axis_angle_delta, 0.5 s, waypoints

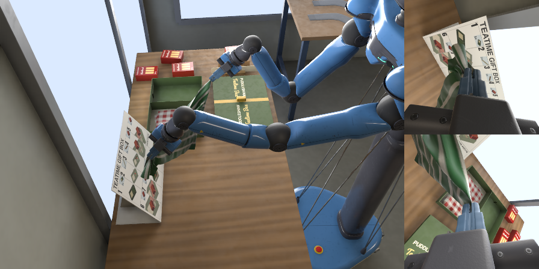R 636 -217 383, 71 1 -71, 63 -47 62, 2. L 858 197 385, 58 -1 -82, 72 -46 52, 3. Base. Camera 633 1012 1397, 4 -66 -75, -100 -1 -4

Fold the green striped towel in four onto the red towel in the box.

right position: 0.1 0.1 0.0; rotation: -0.91 0.26 -0.33 0.1; gripper: 0.0
left position: 0.1 0.1 -0.1; gripper: 0.0
